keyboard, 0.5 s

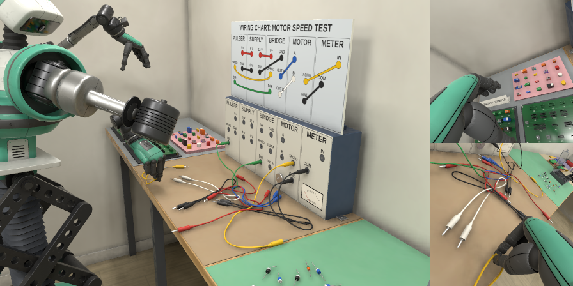R -191 472 1093, 6 99 9, 79 1 -61, 0, tips 14 41 125, 17 50 125, 6 45 63, -10 43 56, -22 42 51. L -320 157 1490, 0 100 0, -70 0 -71, 96, tips 15 12 123, 21 -106 124, 4 -106 125, -13 -107 122, -28 -104 102. Base. Camera 510, 0 31 95, 100 1 0

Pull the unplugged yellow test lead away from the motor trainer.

R> d1 f4 s5 e1
